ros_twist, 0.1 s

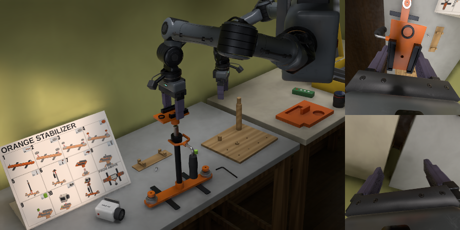R 395 -309 104, 0 0 -100, 0 100 0, 94. L 423 373 338, 0 0 -100, 79 -61 0, 62. Base. Camera -32 1708 1049, 29 -84 -46, -95 -30 -6

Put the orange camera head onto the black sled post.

right_twist: {linear: {x: 0.000, y: 0.000, z: 0.000}, angular: {x: 0.00, y: 0.00, z: 0.00}}
right_gripper: {position: 0.094}
left_twist: {linear: {x: 0.001, y: -0.005, z: -0.034}, angular: {x: 0.00, y: 0.00, z: 0.00}}
left_gripper: {position: 0.052}
cmd_vel: {linear: {x: 0.000, y: 0.000}, angular: {z: 0.00}}
